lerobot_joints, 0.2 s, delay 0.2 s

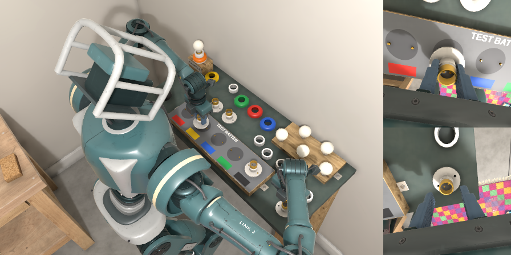R joints 91 84 -109 126 -101 75 -138, 328 -355 76, 1 0 -100, 0 -100 0, 45. L joints 87 34 -103 123 -101 80 -92, 340 92 83, 1 0 -100, -4 -100 0, 28. Torso joints 393. Base. Camera -130 -609 1195, 30 50 -81, 76 -64 -11
{"right_j1.pos": 90.8, "right_j2.pos": 84.4, "right_j3.pos": -108.5, "right_j4.pos": 125.5, "right_j5.pos": -100.8, "right_j6.pos": 75.3, "right_j7.pos": -137.6, "right_grip.pos": 41, "left_j1.pos": 86.9, "left_j2.pos": 33.9, "left_j3.pos": -102.6, "left_j4.pos": 122.6, "left_j5.pos": -100.6, "left_j6.pos": 79.7, "left_j7.pos": -92.0, "left_grip.pos": 25, "t1.pos": 392.8, "forward.pos": 0.0, "left.pos": 0.0, "turn_left.pos": 0.0}

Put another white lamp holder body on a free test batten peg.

{"right_j1.pos": 90.8, "right_j2.pos": 84.2, "right_j3.pos": -108.5, "right_j4.pos": 125.6, "right_j5.pos": -100.8, "right_j6.pos": 75.5, "right_j7.pos": -137.3, "right_grip.pos": 41, "left_j1.pos": 86.5, "left_j2.pos": 33.7, "left_j3.pos": -102.8, "left_j4.pos": 122.6, "left_j5.pos": -101.1, "left_j6.pos": 79.3, "left_j7.pos": -91.6, "left_grip.pos": 20, "t1.pos": 392.8, "forward.pos": -0.2, "left.pos": 0.0, "turn_left.pos": 0.0}
